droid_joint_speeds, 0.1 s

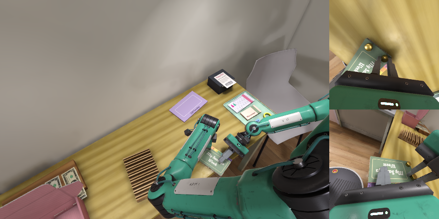R joints 12 26 -66 89 -94 29 -106, 338 65 29, 1 87 -49, 87 24 44, 0. L joints 36 26 -79 92 41 -78 -69, 439 78 25, -1 -1 -100, 69 -72 0, 18. Torso joints 845. Base. Camera 134 478 983, 52 -31 -80, -59 -81 -6

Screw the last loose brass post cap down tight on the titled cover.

[0.00, 0.00, 0.00, 0.00, 0.00, 0.00, 0.00, 1.00, 0.11, 0.03, -0.15, 0.00, 0.12, 0.09, -0.62, 1.00, 0.000, 0.000, 0.000, 0.00]
